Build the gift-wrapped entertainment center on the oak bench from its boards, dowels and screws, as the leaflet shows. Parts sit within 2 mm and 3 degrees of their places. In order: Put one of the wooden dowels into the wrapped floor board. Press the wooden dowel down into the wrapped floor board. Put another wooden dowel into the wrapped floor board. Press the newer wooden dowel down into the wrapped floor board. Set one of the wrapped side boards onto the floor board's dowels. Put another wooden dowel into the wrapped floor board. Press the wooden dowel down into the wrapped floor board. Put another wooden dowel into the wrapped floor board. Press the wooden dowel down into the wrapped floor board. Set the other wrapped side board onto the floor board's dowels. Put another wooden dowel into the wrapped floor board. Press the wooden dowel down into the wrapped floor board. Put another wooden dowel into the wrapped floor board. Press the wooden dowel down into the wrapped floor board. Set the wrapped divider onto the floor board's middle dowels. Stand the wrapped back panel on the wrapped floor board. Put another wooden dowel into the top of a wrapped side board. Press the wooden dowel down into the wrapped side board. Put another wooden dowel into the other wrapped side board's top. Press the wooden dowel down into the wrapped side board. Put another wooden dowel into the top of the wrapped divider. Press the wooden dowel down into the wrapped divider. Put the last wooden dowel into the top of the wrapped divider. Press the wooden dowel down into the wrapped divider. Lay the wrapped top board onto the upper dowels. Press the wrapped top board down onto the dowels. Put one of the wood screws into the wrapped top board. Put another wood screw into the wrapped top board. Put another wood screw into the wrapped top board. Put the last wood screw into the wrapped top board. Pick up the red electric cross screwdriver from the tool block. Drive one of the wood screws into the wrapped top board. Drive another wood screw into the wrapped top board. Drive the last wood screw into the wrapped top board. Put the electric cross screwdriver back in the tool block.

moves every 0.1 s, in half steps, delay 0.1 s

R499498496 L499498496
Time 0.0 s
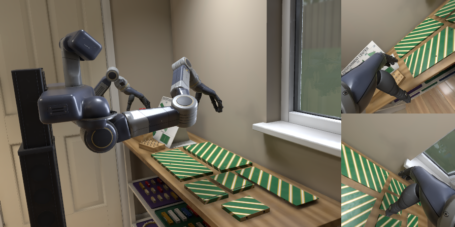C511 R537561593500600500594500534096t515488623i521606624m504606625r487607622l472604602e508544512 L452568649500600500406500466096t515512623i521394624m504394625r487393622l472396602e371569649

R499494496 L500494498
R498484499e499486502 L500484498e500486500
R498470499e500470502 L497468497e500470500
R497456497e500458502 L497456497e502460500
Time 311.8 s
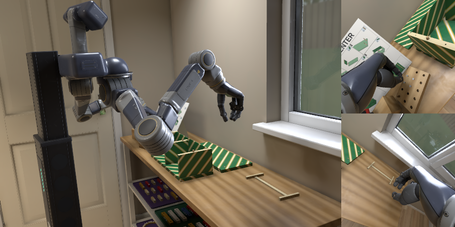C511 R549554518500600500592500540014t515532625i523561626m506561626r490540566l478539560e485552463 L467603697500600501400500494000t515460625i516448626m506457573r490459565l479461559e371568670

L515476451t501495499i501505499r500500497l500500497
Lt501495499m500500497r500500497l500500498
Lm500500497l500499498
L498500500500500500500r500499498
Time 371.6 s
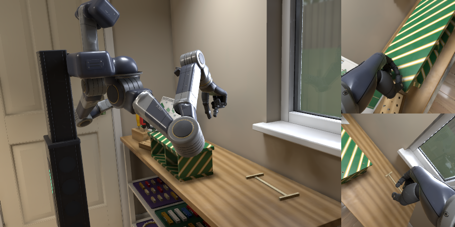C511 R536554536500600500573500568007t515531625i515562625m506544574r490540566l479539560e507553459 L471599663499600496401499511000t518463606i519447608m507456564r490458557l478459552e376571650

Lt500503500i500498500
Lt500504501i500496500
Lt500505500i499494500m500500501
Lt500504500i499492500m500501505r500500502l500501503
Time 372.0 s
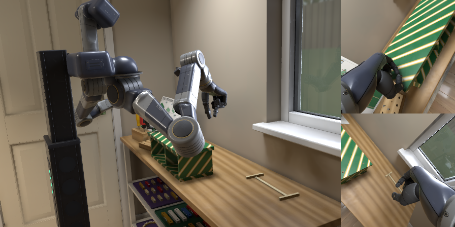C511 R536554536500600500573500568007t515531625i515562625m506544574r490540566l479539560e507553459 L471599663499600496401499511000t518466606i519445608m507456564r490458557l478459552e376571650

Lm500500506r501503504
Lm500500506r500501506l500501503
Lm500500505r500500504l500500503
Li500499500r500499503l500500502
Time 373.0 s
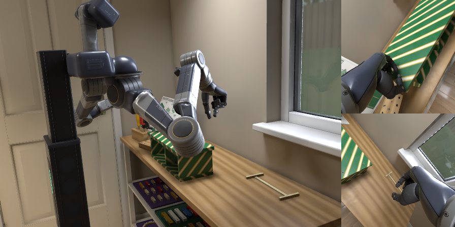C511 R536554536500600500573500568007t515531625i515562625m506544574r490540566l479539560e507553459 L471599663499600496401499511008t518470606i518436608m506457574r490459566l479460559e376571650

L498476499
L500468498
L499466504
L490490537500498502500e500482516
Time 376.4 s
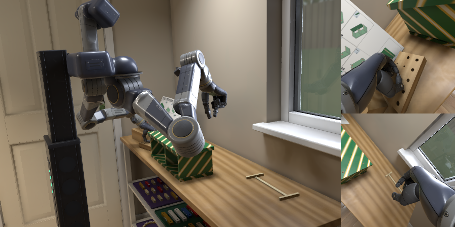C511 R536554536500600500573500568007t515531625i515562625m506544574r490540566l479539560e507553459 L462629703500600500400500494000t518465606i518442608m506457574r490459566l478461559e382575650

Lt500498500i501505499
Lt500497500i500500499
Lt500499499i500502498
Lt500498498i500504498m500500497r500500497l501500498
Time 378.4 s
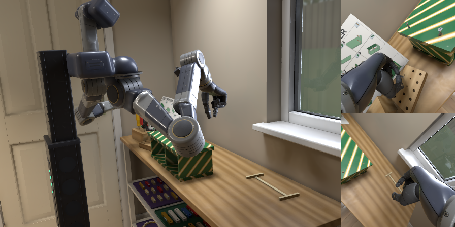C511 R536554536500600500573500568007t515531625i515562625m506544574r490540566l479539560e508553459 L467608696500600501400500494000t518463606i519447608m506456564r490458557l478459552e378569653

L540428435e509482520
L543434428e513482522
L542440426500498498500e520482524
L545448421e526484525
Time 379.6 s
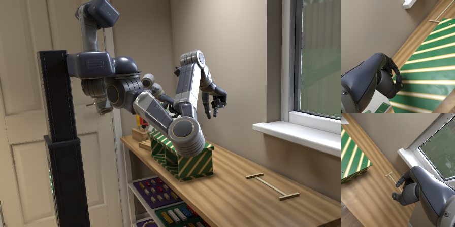C511 R536554536500600500573500568007t515531625i515562625m506544574r490540566l479539560e508553459 L499580644500600500400500493000t518463606i519447608m506456564r490458557l478459552e402559668

L551504410e594494498
L551508410e595494492
L551510410e597496483
L549512410e594498473
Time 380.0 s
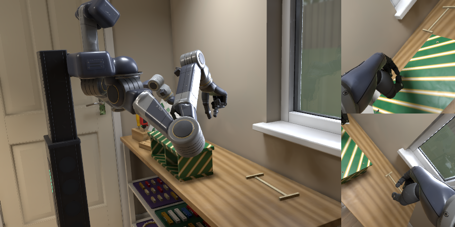C511 R536554536500600500573500568007t515531625i515562625m506544574r490540566l479539560e507553459 L510581624500600500400501493000t518463606i519447608m506456564r490458557l478459552e423557668

L549514412498502500500e591498466
L549516412e589498458
L549516412e585496453
L549516412e582494446
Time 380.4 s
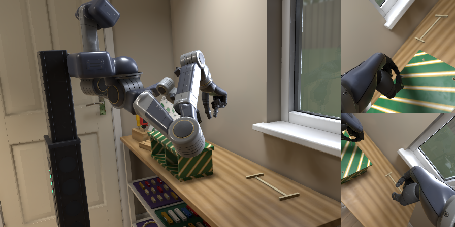C511 R536554536500600500573500568007t515531625i515562625m506544574r490540566l479539560e508553459 L522584604500600500400499494000t518463606i519447608m506456564r490458557l478459552e444557661

L549516412e576494441
L537518432
L515520468
L501518496
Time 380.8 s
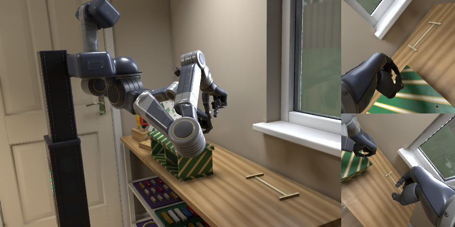C511 R537554536500600500573500568007t515531625i515562625m506544574r490540566l479539560e508553459 L531589587500600500400500494000t518463606i519447608m506456564r490458557l478459552e459555649

L497508505
hold
hold
hold
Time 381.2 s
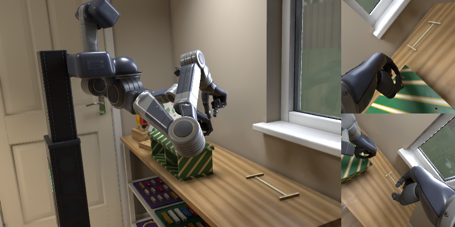C511 R536554536500600500573500568007t515531625i515562625m506544574r490540566l479539560e508553459 L531590588500600500400500494000t518463606i519447608m506456564r490458557l478459552e459557649

L495510495
L492518492
L492516494
L496508499
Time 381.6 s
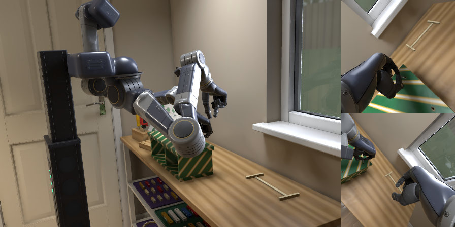C511 R537554536500600500573500568007t515531625i515562625m506544574r490540566l479539560e508553459 L531593586500600499400500494000t518463606i519447608m506456564r490458557l478459552e459558648

L498504500
L498504500
L498504500
L498502500
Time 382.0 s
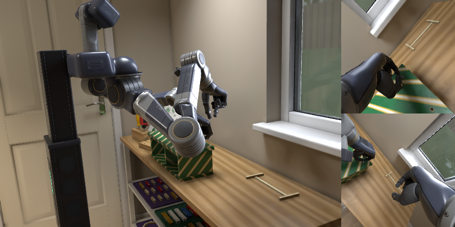C511 R537554536500600500573500568007t515531625i515562625m506544574r490540566l479539560e508553459 L531594586500600499400500494000t518463606i519447608m506456564r490458557l478459552e458559648

L496502501
L496504501
L498504500
L499504502
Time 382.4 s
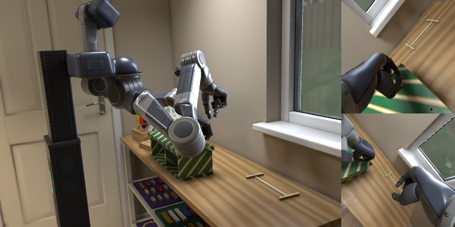C511 R537554536500600500573500568007t515531625i515562625m506544574r490540566l479539560e508553459 L531595586500600499400500494000t518463606i519447608m506456564r490458557l478459552e458560648

hold
hold
hold
hold
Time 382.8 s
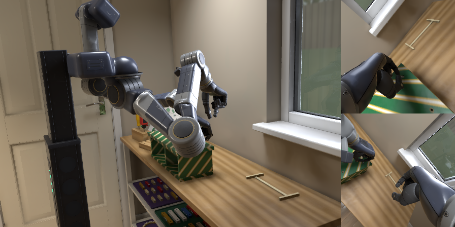C511 R537554536500600500573500568007t515531625i515562625m506544574r490540566l479539560e508553459 L531596586500600500400500494000t518463606i519447608m506456564r490458557l478459552e458560648

hold
L496500501
hold
hold
hold
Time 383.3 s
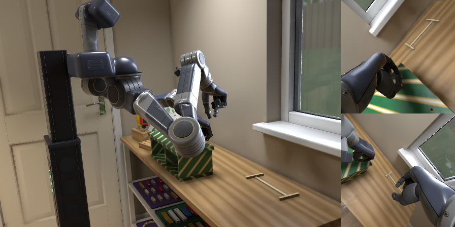C511 R537554536500600500573500568007t515531625i515562625m506544574r490540566l479539560e508553459 L531596586500600500400500494000t518463606i519447607m506456564r490458557l478459552e458560648

L496504501
L496510501
L498512500
L498510500
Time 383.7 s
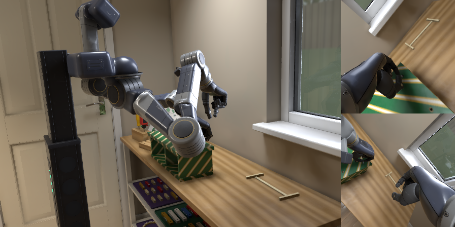C511 R537554536500600500573500568007t515531625i515562625m506544574r490540566l479539560e508553459 L530597586500600500400500494000t518463606i519447607m506456564r490458557l478459552e457561648

hold
hold
hold
Lt500498499i500501500
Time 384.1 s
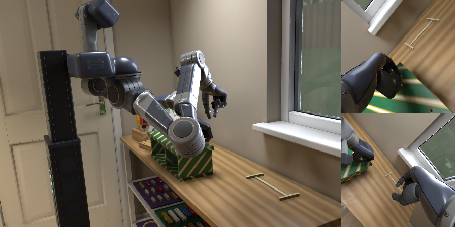C511 R537554536500600500573500568007t515531625i515562625m506544574r490540566l479539560e508553459 L531598586500600499400500494000t518463605i519447607m506456564r490458557l478459552e457561648

Lt500499500
Lt500501500i500499500
Lt500503500i500497500
Lt500504500i499496500
Lt500506500i499493500m500500501r500500501l500500501
Lt500504501i499492500m500501505r500501504l501502503
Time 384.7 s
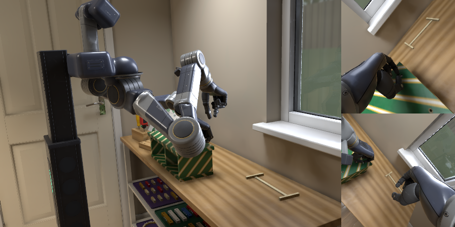C511 R537554536500600500573500568007t515531625i515562625m506544574r490540566l479539560e508553459 L531599586500600499400500494001t518466605i519444607m506456564r490458557l478459552e457561648

Lm500500504
Lm500500506r500500504l501502503
Li500500501m500500505r499499503l500501502
Lm500500505r500500502
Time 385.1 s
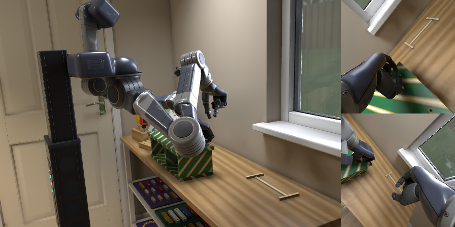C511 R537554536500600500573500568007t515531625i515562625m506544574r490540566l479539560e508553459 L531599586500600500400500494008t518469606i518436607m506456569r490459562l479461556e457561648

Lm500500502r500500502l500500502
Lm500500501
L496496501r500500502
L496486501m500500501r500501501l500500501e505486505
L498474500r500501501
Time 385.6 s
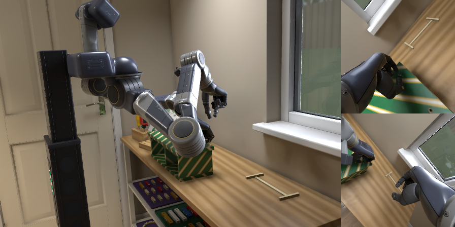C511 R537554536500600500573500568007t515531625i515562625m506544574r490540566l479539560e508553459 L530598586500600500400500494008t518470606i518436608m506457574r490459565l479462558e457561648

L498464500l500499501
L491464513
L470480546
L453494577500500498500e429510554
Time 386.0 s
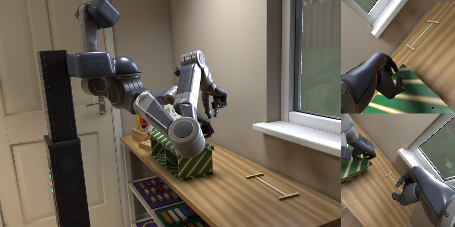C511 R537554536500600500573500568007t515531625i515562625m506544574r490540566l479539560e507553459 L530592587500600500400500494008t518470606i518436608m506457574r490460566l479461559e458558649

L443500590e411512558
L444500592e407512551
L445500589500500500500e405508543
L447498587e402504536
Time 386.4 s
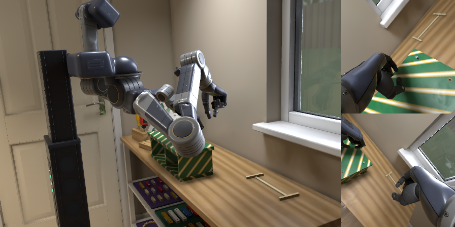C511 R536554536500600500573500568007t515531625i515562625m506544574r490540566l479539560e507553459 L519591606501600499400501494008t518470606i518436608m506457574r490460566l479461559e440561661

L447498587e400502528
L447498589500502500500e400500520
L447500589e400498511
L447500589e402494505
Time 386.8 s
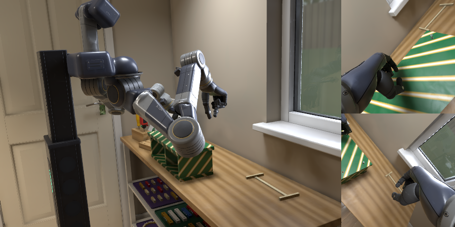C511 R536554536500600500573500568007t515531625i515562625m506544574r490540566l479539560e507553459 L508591625502600499400502494008t518470606i518436608m506457574r490460566l479461559e417561667

L447498589e407492499
L447500589502500500500e414490494
L449502588e422490490
L449504590e431492486
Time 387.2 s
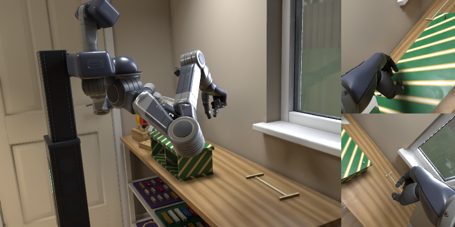C511 R536554536500600500573500568007t515531625i515562625m506544574r490540566l479539560e507553459 L496591645502600500400502495008t518470606i518436608m506457574r490460566l479461559e396560667

L449506590e439492484
L451510590e448496481
L453514589e459496483
L453520589e468498485
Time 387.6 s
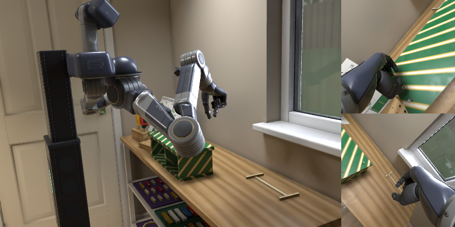C511 R536554536500600500573500568007t515531625i515562625m506544574r490540566l479539560e508553459 L486593665502600500400502495008t518470606i518436608m506457574r490460566l479461559e382558663

L455528587e478502487
L459536586e489506490
L462544583e499510494
L465552578500500502500e507514496
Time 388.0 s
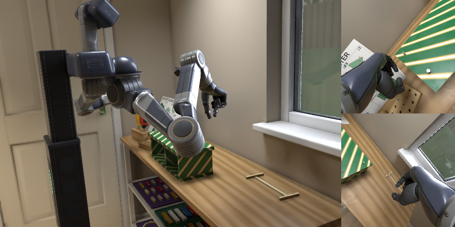C511 R536554536500600500573500568007t515531625i515562625m506544574r490540566l479539560e507553459 L476599685502600500400502495008t518470606i518436608m506457574r490460566l479461559e377559660

L470562573e514514499
L477570567
L482576562500500502500
L483570551
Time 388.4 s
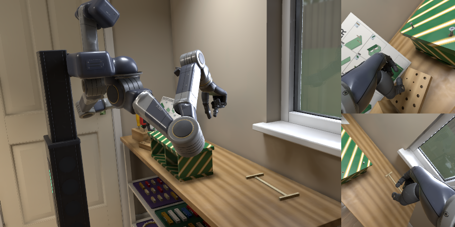C511 R536554536500600500573500568007t515531625i515562625m506544574r490540566l479539560e508553459 L470613702501600499400501495008t518470606i518436608m506457574r490460566l479461559e380562659

L490548527502500501500
L497522507
L500508498
L499500496
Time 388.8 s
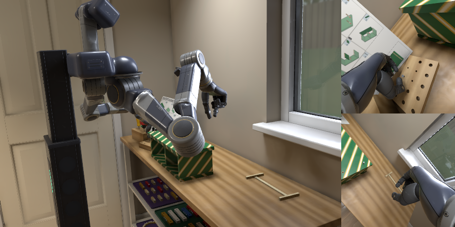C511 R536554537500600500573500568007t515531625i515562625m506544574r490540566l479539560e508553459 L468624709500600499400500495008t518470606i518436608m506457574r490460566l479461559e384566660

hold
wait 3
L500498498
L501498498
hold
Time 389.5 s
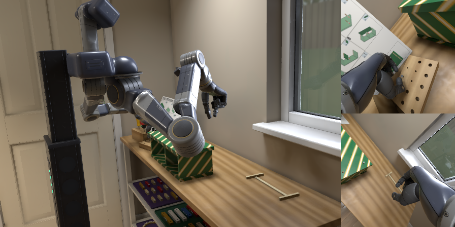C511 R536554536500600500573500568007t515531625i515562625m506544574r490540566l479539560e508553459 L468624709500600500400500495008t518470606i518436608m506457574r490460566l479461559e384566659

hold
L495510497500498500500
L495522495
L495522497e501504498
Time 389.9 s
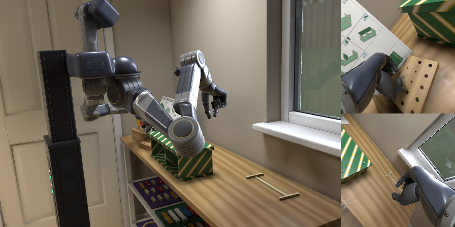C511 R536554536500600500573500568007t515531625i515562625m506544574r490540566l479539560e508553459 L468625708500600500400500494008t518470606i518436608m506457574r490460566l479461559e384566659

L498514499
L498506499
hold
hold
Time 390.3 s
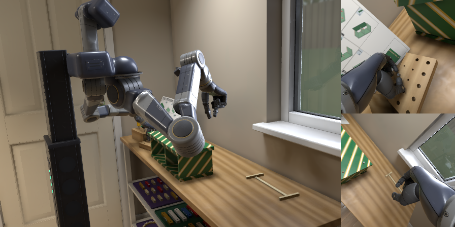C511 R536554536500600500573500568007t515531625i515562625m506544574r490540566l479539560e508553459 L467629708500600500400500494008t518470606i518436608m506457574r490460566l479461559e385567658

hold
Lt500495500i501505500
hold
Li500506500
Li500506500
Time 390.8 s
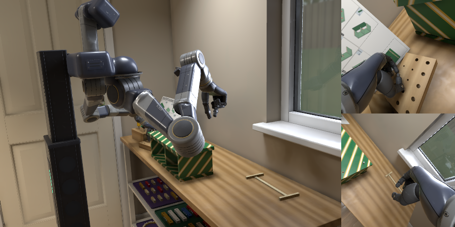C511 R536554536500600500573500568007t515531625i515562625m506544574r490540566l479539560e508553459 L467629708500600500400500494002t518466606i519441608m506457574r490460566l479461559e385567658

Lt500499500i500505500
Lt500499500
Lt500498500i500500499
Lt500497500
